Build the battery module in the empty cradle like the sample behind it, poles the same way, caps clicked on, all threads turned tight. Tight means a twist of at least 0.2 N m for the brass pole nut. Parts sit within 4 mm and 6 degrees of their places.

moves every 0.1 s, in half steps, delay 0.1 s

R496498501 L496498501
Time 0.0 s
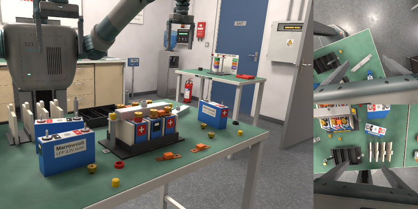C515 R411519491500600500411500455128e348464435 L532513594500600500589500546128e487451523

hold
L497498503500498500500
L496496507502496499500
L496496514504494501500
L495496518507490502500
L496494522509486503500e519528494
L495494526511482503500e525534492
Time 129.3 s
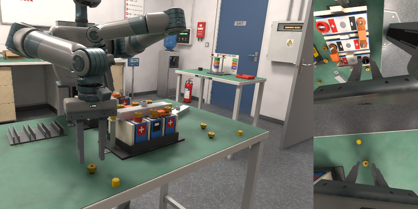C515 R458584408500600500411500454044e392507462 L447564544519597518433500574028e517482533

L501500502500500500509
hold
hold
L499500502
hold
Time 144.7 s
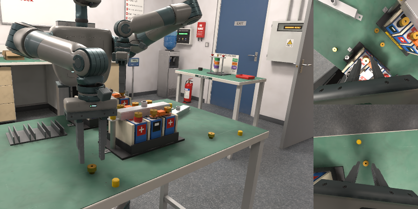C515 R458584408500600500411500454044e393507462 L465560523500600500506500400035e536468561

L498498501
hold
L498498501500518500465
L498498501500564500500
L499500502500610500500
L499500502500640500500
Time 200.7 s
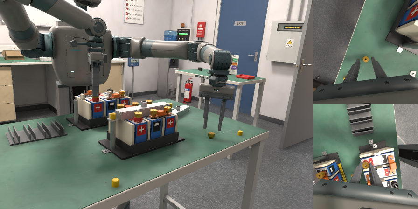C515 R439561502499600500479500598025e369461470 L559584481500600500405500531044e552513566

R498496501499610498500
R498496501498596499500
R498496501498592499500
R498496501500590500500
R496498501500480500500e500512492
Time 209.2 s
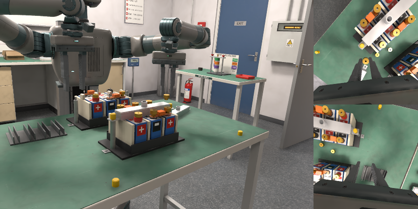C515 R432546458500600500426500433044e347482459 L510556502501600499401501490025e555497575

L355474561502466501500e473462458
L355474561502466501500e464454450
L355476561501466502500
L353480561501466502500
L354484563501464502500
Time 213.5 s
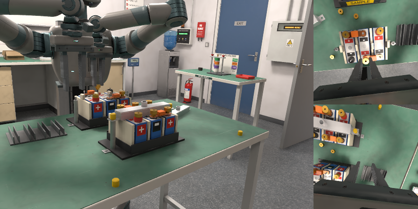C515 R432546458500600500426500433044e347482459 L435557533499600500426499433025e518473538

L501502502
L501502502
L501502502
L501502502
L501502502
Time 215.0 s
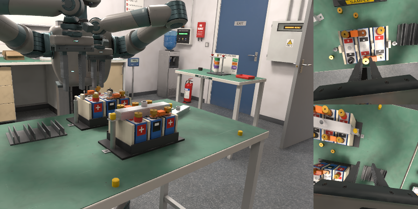C515 R432546458500600500426500433044e347482459 L435559533499600500426499433025e518474538

L501502502
L501502502
hold
L499502502
L501502502
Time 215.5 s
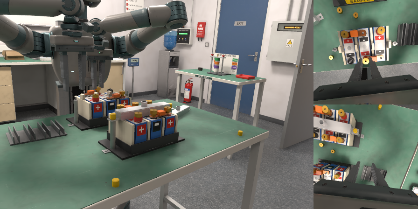C515 R432546458500600500426500433044e347482459 L435560533499600500426499433025e518475537

L501502502
L501504502
L501502502
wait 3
L500500500
L499500502
hold
L499502504
L501502504
hold
L503500503
hold
L502500501
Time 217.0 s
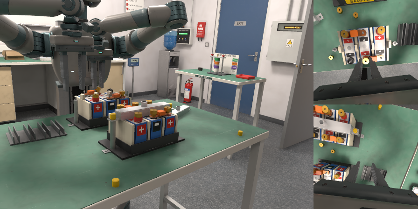C515 R432546458500600500426500433044e347482459 L435560533499600500426499433025e518475537

L504502501
L502502499
hold
L501502498
hold
L499500498
L498500499
L496502501
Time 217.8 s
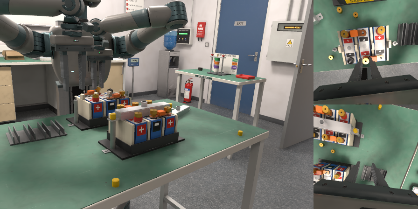C515 R432546458500600500426500433044e347482459 L435560533499600500426499433025e518475537

L497502503
L497500505
hold
L498500507
hold
L500502506
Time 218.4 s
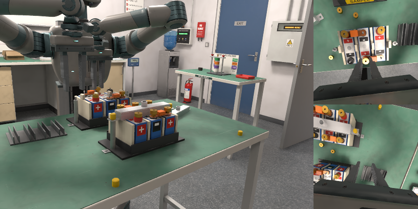C515 R432546458500600500426500433044e347482459 L435560533500600499426499433025e518475537

L497500505
L496500507
L497502509
L499498502500500500500
hold
L501498502
hold
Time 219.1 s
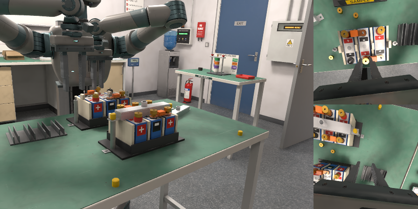C515 R432546458500600500426500433044e347482459 L435560533500600499426499433025e517474537

hold
L499498502500548500500
L499498502500598500500
L499498502500638500500
L497498503500648500500e512554484
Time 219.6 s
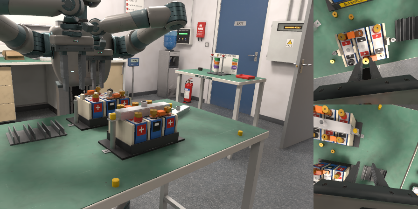C515 R432546458500600500426500433044e347482459 L435560533500600499413499450025e518477536

L497498503500650500500
L497498503500652500500
L497498505500652500500
L497498505500652500500e504554486
L497498505500652500500
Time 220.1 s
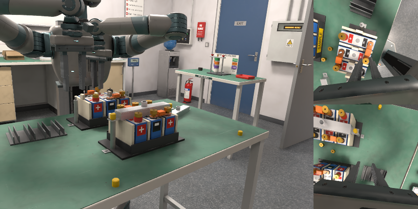C515 R432546458500600500426500433044e347482459 L435560533499600500415500553025e519488533

L497498505500652500500
L498498507500652500500e503548489
L500498506501652502500
L500498506500654500500
L500498506500654500500
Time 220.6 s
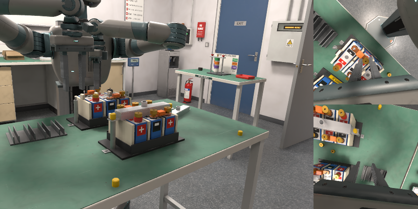C515 R432546458500600500426500433044e347482459 L435560534500600500508500600025e519497530

L500498506500652500500
L502498506502652499500e495546491
L502498506502652499500
L502498506500652500500
L501498504500652500500
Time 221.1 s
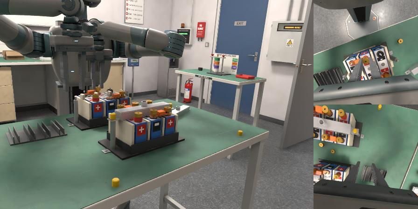C515 R432546458500600500426500433044e347482459 L435560534500600501593500538025e517507527

L501498504500652500500
L503498503500652500500e490548495
L503498503500652500500
L503498503500654500500
L501498502499638498510e493528496
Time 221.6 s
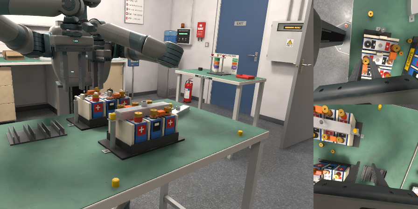C515 R432546458500600500426500433044e347482459 L435560534500600500576500435025e515517525

Re506502498 L499498502499558498500e516452510
L499498502499464498500e531408518
L499498502500388500500
L499498502501358502500e523434520
L501498502501348502500
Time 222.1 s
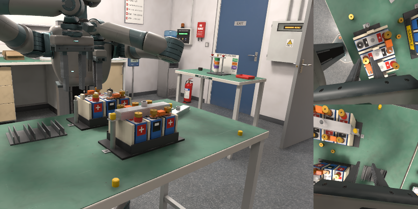C515 R432546458500600500426500433044e347482459 L435560534501600500556499417035e516509526

L501498502500346500500
L499498504500346500500
L499498504500346500500e511456515
L499498502500346500500
L501498502500346500500
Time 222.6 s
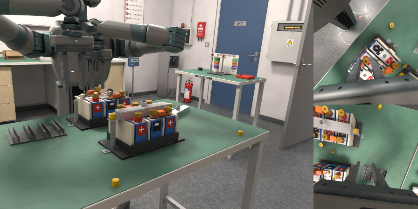C515 R432546458500600500426500433044e347482459 L435560534501600501599499512035e518499529

L501498502500346500500
L499498502498346501500e510456518
L499498502498346501500
L499498502498346501500e508450520
L499498504501346502500
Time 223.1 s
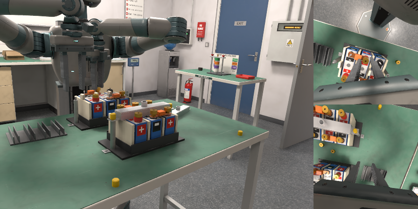C515 R432546458500600500426500433044e347482459 L435560534500600501533499594035e519489532

L501498502501346502500
L501498502500348500500e499452519
L501500502500348500500
L499498502500346500500
L499498502500346500500e492448521
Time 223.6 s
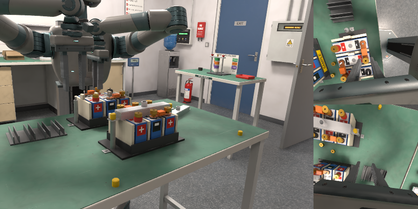C515 R432546458500600500426500433044e347482459 L435560534499600501430499572035e519479536

L501498502500346500500
L501498502500346500500
L501498502500346500500
L501498502500346500500e479444521
L501498502500346500500
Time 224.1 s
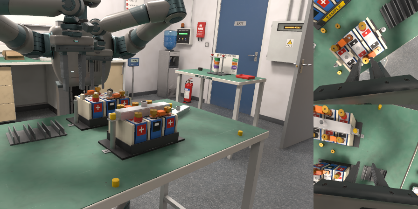C515 R432546458500600500426500433044e347482459 L435560534499600500405499469035e516467540

L501498502499352498500
L499498502500392500500
L499498502500440500500
L501500502500478500500
L501500502
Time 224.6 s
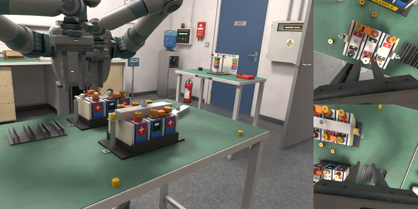C515 R432546458500600500426500433044e347482459 L435560534500600499466500406035e511457544

hold
hold
L499498502498550501465
L501498504498598501500
L501498504500636500500e530556481
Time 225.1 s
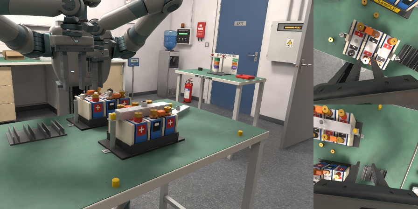C515 R432546458500600500426500433044e347482459 L435560534500600499464500407031e511457543

L501498502500648500500
L501498502500652500500
L501498502500652500500e524560482
L499498502500652500500
L499498502500652500500
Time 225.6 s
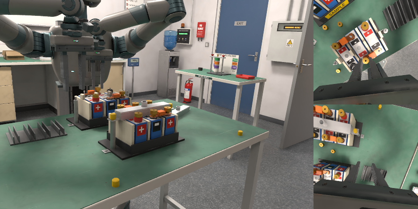C515 R432546458500600500426500433044e347482459 L435560534500600500401500483025e516469539

L499498502500652500500e518556482
L499498502501652502500
L499498502501652502500
L499498502501652502500e512556486
L499498502501652502500
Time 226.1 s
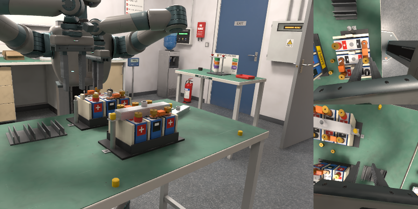C515 R432546458500600500426500433044e347482459 L435560534500600500440500580025e519480535

L499498504501652502500
L499498504500652500500e504552486
L499498504500652500500
L499498504502652499500
L499498504502652499500e500550487
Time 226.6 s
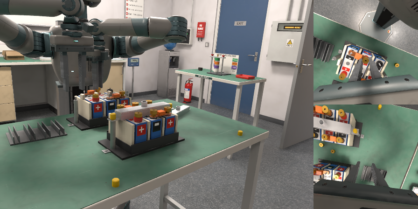C515 R432546458500600500426500433044e347482459 L435560534500600500544500590025e519491532

L499498504502652499500
L499498504500652500500
L499498504500652500500e495548489
L499498504500652500500
L499498504499652498500
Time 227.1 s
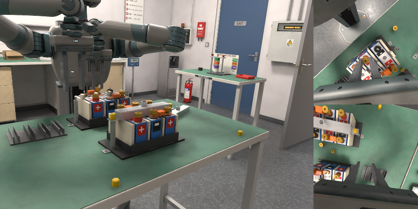C515 R432546458500600500426500433044e347482459 L435560533500600500600500502025e518501529

L501498504499652498500e497548490
L501498504499652498500
L501498504499636498510
L501498504499556498500
L501498504500464500500e504488505
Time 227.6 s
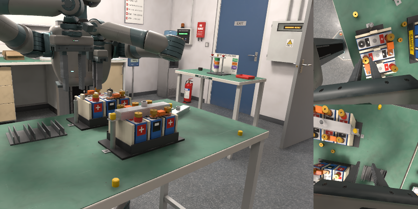C515 R432546458500600500426500433044e347482459 L435560533500600499549499413025e517510526

L501500504500390500500
L501498502500358500500
L501498502500348500500e512458513
L499498502500346500500
L499498504500346500500e513454515
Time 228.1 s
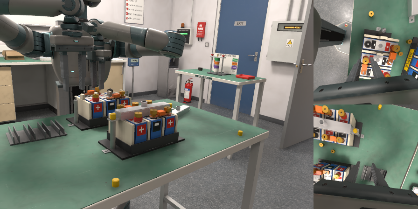C515 R432546458500600500426500433044e347482459 L435560534501600500589499455035e517505527

L499498504501346502500
L501498504501346502500e515454521
L501498502501346502500
L501498502500346500500
L499498502500346500500
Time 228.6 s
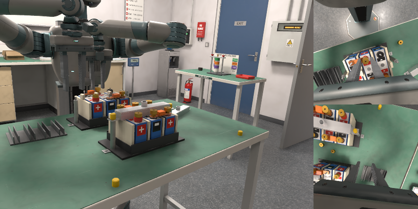C515 R432546458500600500426500433044e347482459 L435560534500600501580499560035e519495530

L499498502500346500500e505454517
L499498502500346500500
L499498502500346500500
L499500502500346500500e501454518
L501498502498346501500
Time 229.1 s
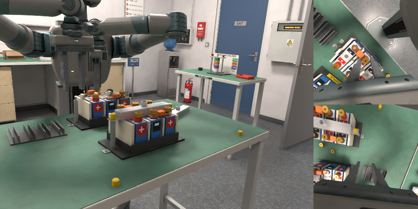C515 R432546458500600500426500433044e347482459 L435560534500600501481499598035e519485533

L501498502498346501500
L501498502498346501500e496450520
L501498502500346500500
L501498502500346500500e487446521
L501498502500346500500
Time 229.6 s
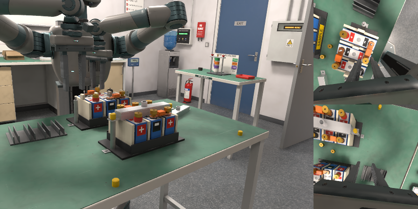C515 R432546458500600500426500433044e347482459 L435560534499600500404499527035e518474537

L499498502500346500500
L499498502500348500500e481444520
L499498502500348500500
L501498502500352500500
L501498502500390500500
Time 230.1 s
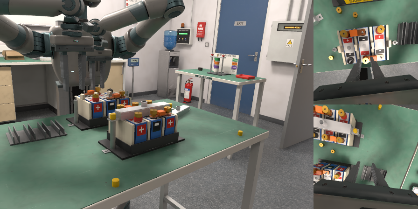C515 R432546458500600500426500433044e347482459 L435560534500600500433500426035e513462542

L501498502500438500500
hold
hold
L501500504
hold
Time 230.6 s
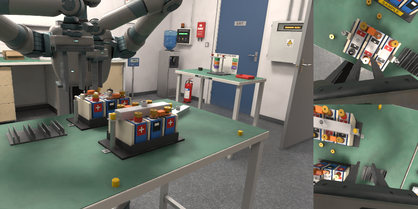C515 R432546458500600500426500433044e347482459 L435560533500600500476500403035e511457544

L499500504498522501465
L499498502498570501500
L501498502500614500500
L499498502500642500500e528556481
L499498502500652500500
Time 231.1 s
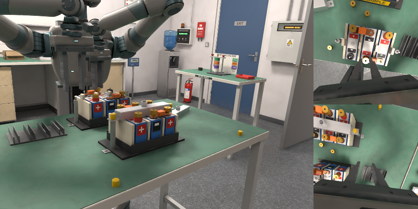C515 R432546458500600500426500433044e347482459 L435560534500600500439500421025e513460542

L499498502498654501500
L499498502500654500500e525562480
L499498502501654502500
L499498502501654502500e521558485
L499498502501654502500
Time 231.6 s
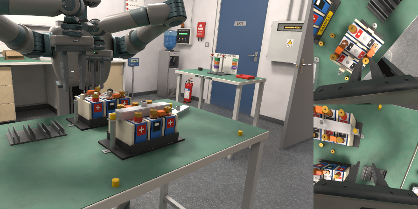C515 R432546458500600500426500433044e347482459 L435560534500600500402500519025e517472538

L499498502501654502500
L499498502501654502500e514558485
L499498504501654502500
L499498504501654502500
L499498504501654502500e509556487
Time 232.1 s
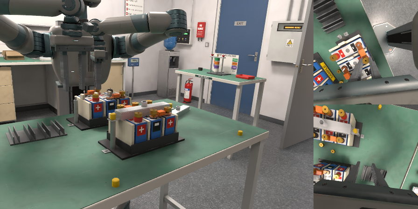C515 R432546458500600500426500433044e347482459 L435560534500600500474500596025e519483534

L499498504502654499500
L499498504502654499500
L499498504502654499500e500552485
L499498504502654499500
L499498504502654499500
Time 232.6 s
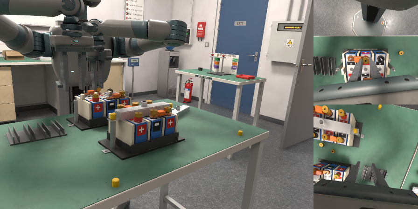C515 R432546458500600500426500433044e347482459 L435560534500600501575499567025e519494531

L499498504500654500500e497550489
L499498504500654500500
L501498504500654500500
L501498504500654500500e496546493
L501498504499652498500
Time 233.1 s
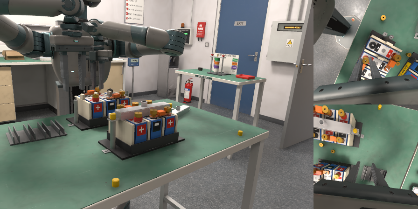C515 R432546458500600500426500433044e347482459 L435560533501600500593500463025e518504528

L501498504499650498500
L501498504499614498510
L501498504500526500500
L501498504500436500500e509480508
L501500502500376500500
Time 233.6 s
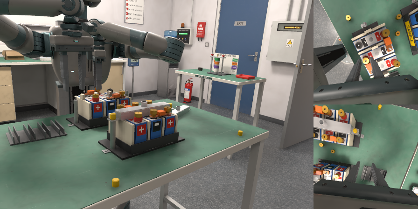C515 R432546458500600500426500433044e347482459 L435560534501600500544499410035e516511526

L501498502500354500500
L499498502500348500500e512456513
L499498504500346500500
L499498504500346500500
L499498504500346500500e511456515
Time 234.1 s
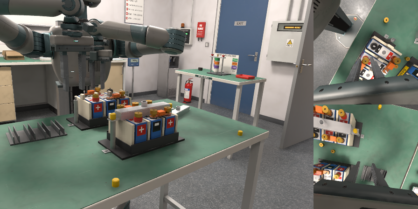C515 R432546458500600500426500433044e347482459 L435560534501600500600499493035e518502528

L501498502500346500500
L501498502500346500500
L499498502501346502500e508458519
L499498502499346502500
L499498502498346501500
